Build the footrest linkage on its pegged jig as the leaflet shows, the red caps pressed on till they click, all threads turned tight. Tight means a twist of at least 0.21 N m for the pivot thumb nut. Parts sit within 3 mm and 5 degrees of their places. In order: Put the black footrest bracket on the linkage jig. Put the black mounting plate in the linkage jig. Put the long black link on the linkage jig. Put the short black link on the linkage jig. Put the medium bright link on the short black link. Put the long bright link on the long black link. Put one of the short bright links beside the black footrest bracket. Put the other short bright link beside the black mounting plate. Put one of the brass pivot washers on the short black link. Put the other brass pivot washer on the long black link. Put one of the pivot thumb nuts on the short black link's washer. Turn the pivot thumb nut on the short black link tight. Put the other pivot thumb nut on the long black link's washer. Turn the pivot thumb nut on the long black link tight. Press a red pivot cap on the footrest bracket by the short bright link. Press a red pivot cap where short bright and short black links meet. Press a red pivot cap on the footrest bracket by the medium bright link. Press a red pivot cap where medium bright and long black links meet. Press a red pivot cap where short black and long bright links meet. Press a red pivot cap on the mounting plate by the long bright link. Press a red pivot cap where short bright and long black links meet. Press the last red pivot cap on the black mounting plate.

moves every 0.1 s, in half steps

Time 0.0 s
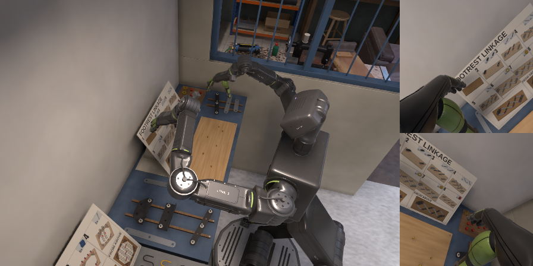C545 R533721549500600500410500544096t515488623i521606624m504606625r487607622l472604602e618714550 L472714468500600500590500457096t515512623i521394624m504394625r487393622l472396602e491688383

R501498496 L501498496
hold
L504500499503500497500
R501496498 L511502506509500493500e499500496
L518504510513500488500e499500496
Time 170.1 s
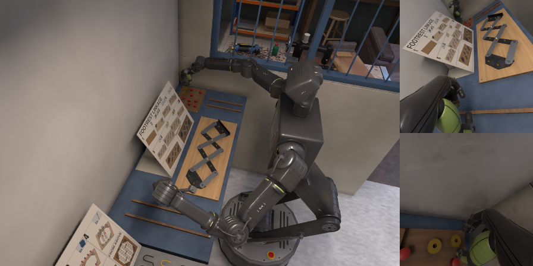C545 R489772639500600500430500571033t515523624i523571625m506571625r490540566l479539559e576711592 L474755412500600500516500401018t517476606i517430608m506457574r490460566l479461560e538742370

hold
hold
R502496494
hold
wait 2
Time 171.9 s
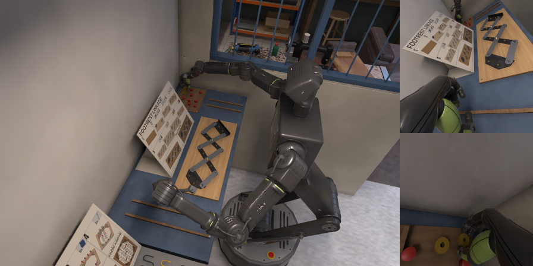C545 R488779637500600500430500571024t515527624i523567625m506566625r490540566l479539559e574715591 L474755412500600500516500401018t517476606i517430608m506457574r490460566l479461560e538742370

Rm500496500
Rt500499500i500496500m500501500
Rt500503499i500499500m500498499
Rt501511497i499497499m500495498r500500498l500500498
R503496499t501514497i499497499m500494498r500500497
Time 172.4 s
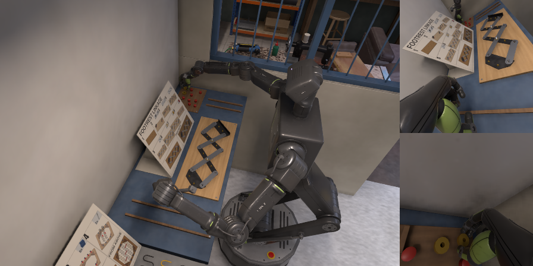C545 R488779637500600500430500571022t515528624i524565625m506564625r490540565l479539559e574715591 L474755412500600500516500401018t517476606i517430608m506457574r490460566l479461560e538742370

R503486499t501512497i499496498r500500497l501500497
R503472499i500494498m500494498r500500497
R505448491r500500497l501501497
R510430478r500500497
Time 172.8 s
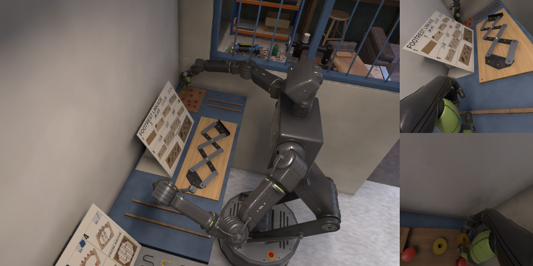C545 R488774637500600500430500571020t515530624i524565625m506564625r490540561l479539556e576712592 L474755412500600500516500401018t517476606i517430608m506457574r490460566l479461560e538742370

R518430449e540458525
R525444422t501512497m500493498r500501497l500500498
R532466403500494500500t501514496i498493498l500500498
R534482397498488499500t501516495i498492498m500492497
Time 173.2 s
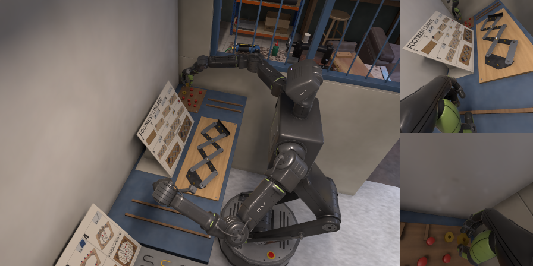C545 R493762622499600501429499570020t515530624i524565625m506564625r490541558l479540553e587705598 L475755412500600500516500401018t517476606i517430608m506457574r490460566l479461560e538742370

R535494396498480499500r500501498l500501499
R535496396498474499500l500501499
R535500394499470497500
R535500394499470497500r499501499l500501499e523496508
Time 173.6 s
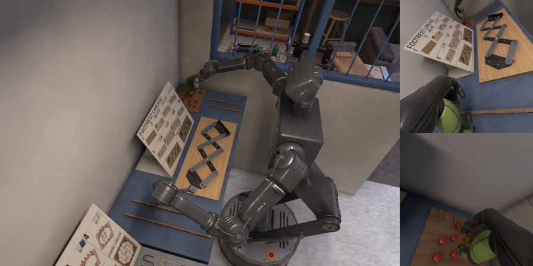C545 R500762600500600501418499557020t515530624i524565625m507564625r490542556l479541551e595705600 L475755412500600500516500401018t517476606i517430608m506457574r490460566l479461560e538742371

R535500394498470499500e517496506
R535498396498470499500e512498502
R535500396498470499500e506502502
R535498396498470499500e500500500
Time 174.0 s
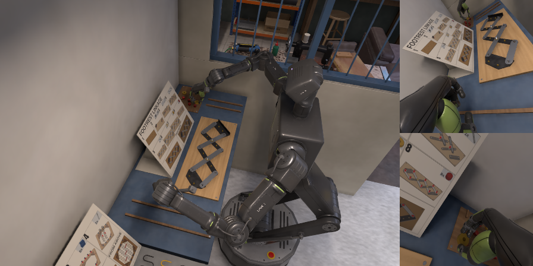C545 R506762577499600500407499538020t515530624i524565625m507564625r490542556l478542551e598705601 L475755412500600500516500401018t517476606i517430608m506457574r490460566l479461560e538742371

R536498396498470499500e494500500
R536498396500470500500e488500498
R538498397500470500500e480500495
R538498399499472497500e473500493
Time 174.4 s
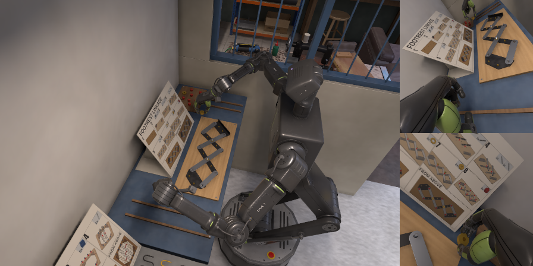C545 R514762555499600501401499516020t515530624i524565625m507564625r490542556l478542551e596705601 L474755412500600500516500401018t517476606i517430608m506457574r490460566l479461560e538742371

R536498398498472499500e468498489
R536498398500470500500
R538498397500470500500
R537502401498472499500
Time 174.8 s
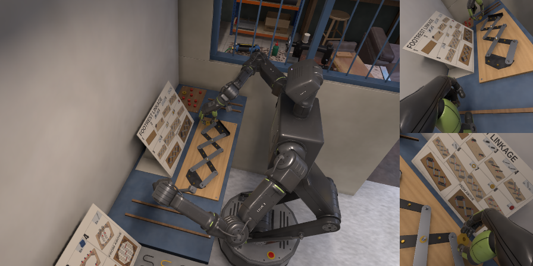C545 R521762533500600501400500495020t515530624i524565625m507564625r490542556l478542551e588705598 L474755412500600500516500401018t517476606i517430608m506457574r490460566l479461560e538742371

R532514416498474499500
R526528433500478500500e456512480
R516536459500482500500
R508536484498486499500
